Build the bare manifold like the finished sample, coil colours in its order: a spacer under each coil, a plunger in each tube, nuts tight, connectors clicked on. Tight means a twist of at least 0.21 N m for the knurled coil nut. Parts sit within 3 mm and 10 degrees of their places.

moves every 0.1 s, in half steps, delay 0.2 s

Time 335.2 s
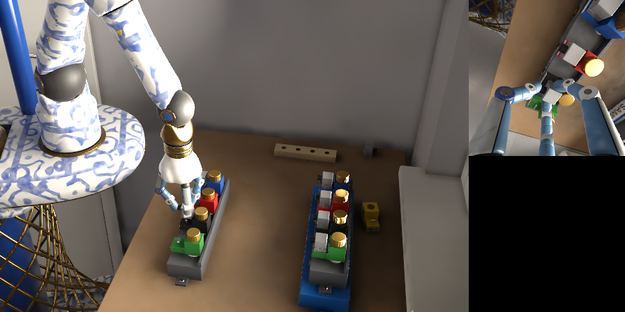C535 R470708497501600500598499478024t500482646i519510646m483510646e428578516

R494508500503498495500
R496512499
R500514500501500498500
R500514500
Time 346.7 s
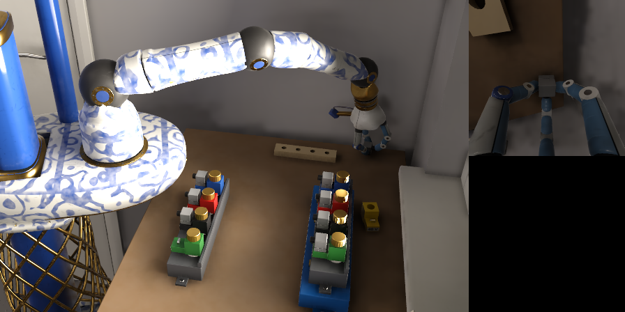C535 R593726583523597511575476561024t500479646i517511646m484509645e510635546

R457470455506564517500
R450470449506568517500
R446470444506568517500
R443472440504566515500
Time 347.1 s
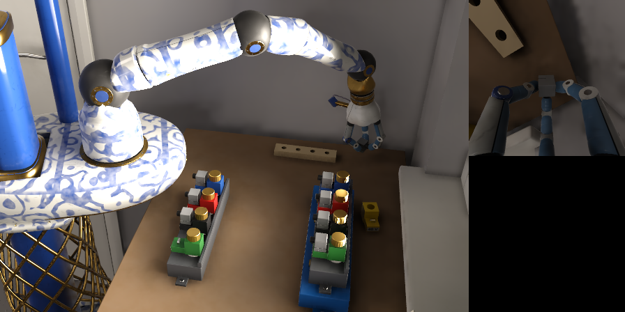C535 R586720575518598507594481527024t500479646i517511646m485509645e507625543

R443474440502566516500
R441474441502564514500e472448478
R441474439500564515500i484486490m515491492
R440474437499564513500
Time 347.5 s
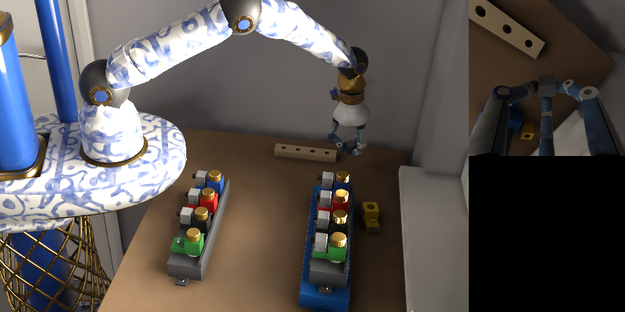C535 R574714563511599504597490479024t500479646i517511646m485509645e502612539

R440476437497564511500
R440478437497562511500
R438478435497562511500
R437476434495562512500
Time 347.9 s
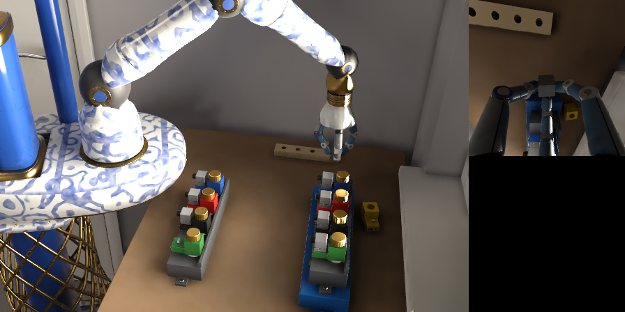C535 R562709549504600500578497437024t500479646i517510646m485509645e494601536

R438478435492560510500
R438480437492560508500
R438480435492560508500
R437480432489560507500t500517492i484485490m514491492
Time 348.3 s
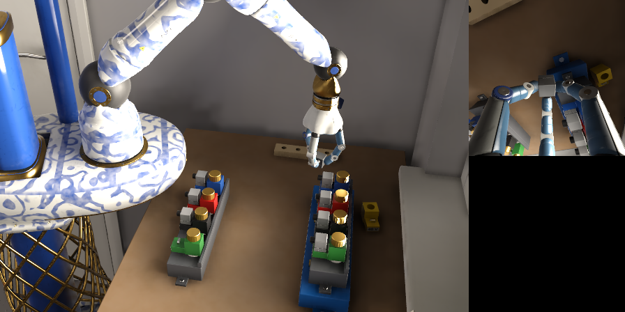C535 R548705535497600496543498410024t500479646i518510646m485509645e487592534

R437482432489558507500
R435482432489558507500
R435484432487556505500
R434486430487556505500
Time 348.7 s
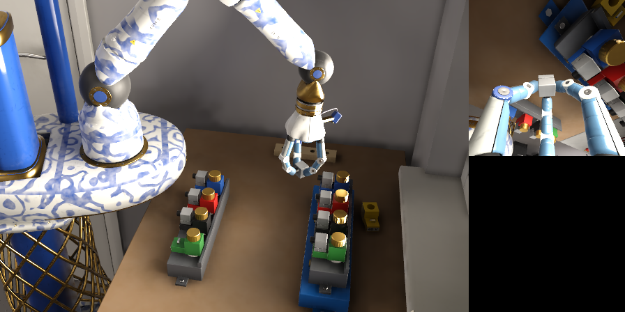C535 R535701521490599493501493400024t500479646i518510646m485509645e480586534

R434490430486554503500
R434492428485552504500m513490493
R432494429485548504500
R435496432486542503500e483488484
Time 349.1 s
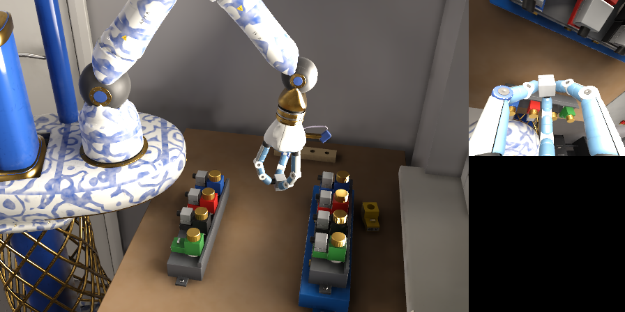C535 R520698506484598489461483409024t500479646i518510646m485509645e474582533

R449500445490532502500
R463504462494522501500
R481504482496510501500
hold
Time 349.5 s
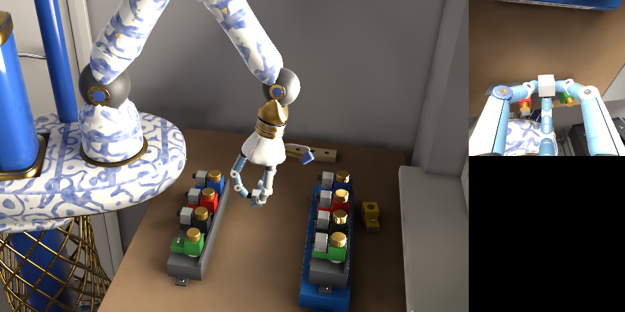C535 R508697493479597487438476425024t500479646i518510646m485508645e470579530

hold
hold
Rt501517491i484484489m512491493 B497499500
B486497500
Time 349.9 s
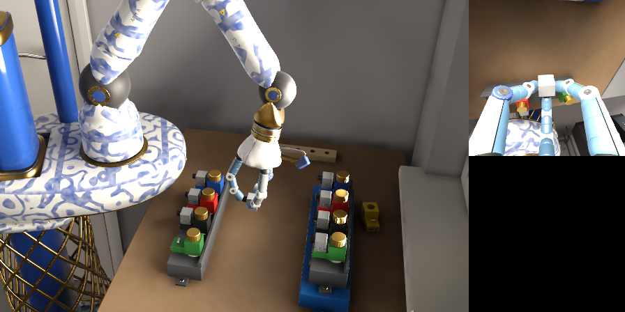C535 R506698492478597486436475427024t500479646i518510646m485508645e470579529

B471495500
Rt501513494i489488493m504495497 B457493500
Rt501513495m504495498 B449491500
Rt501514494 B444490501
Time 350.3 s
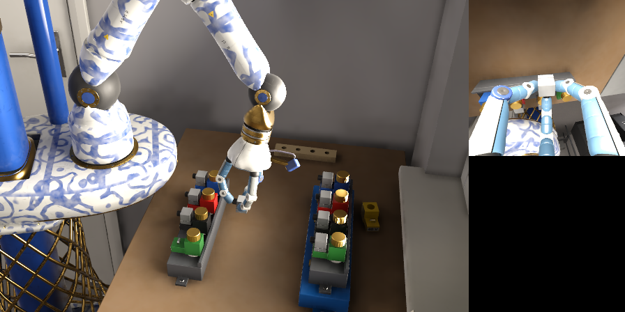C535 R498698489478597486436475427024t500478646i518510646m485508645e464579527

Rt501515494 B445490501
B449491500
B460493500
B473495500
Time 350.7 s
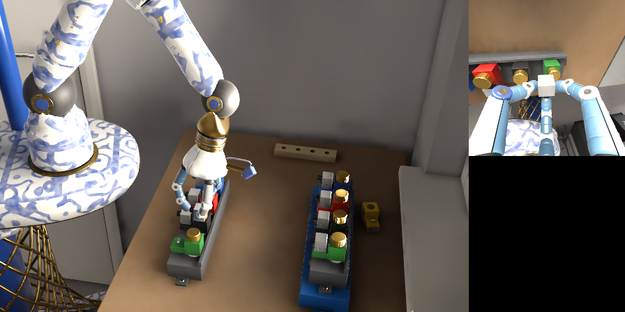C535 R476698482478597486436475427025t500478646i518510646m484508646e442579521

hold
hold
hold
hold
